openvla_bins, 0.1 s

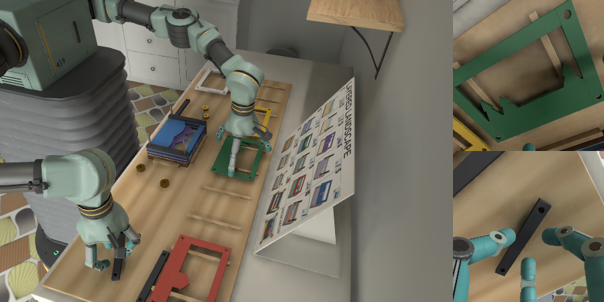R -242 216 707, -3 75 66, -99 5 -11, 34, tips 0 -25 147, 22 13 147, -22 12 146. L 38 5 963, -3 75 66, -28 63 -73, 142, tips 0 88 143, 77 -44 143, -77 -44 143. Base. Camera 1499, 3 -75 -66

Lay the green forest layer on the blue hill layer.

128 128 128 128 128 128 61 128 128 128 128 128 128 128 128 128 128 128 128 128 128 128 255 128 128 128 128 128 128 128 128 128 128 128 128
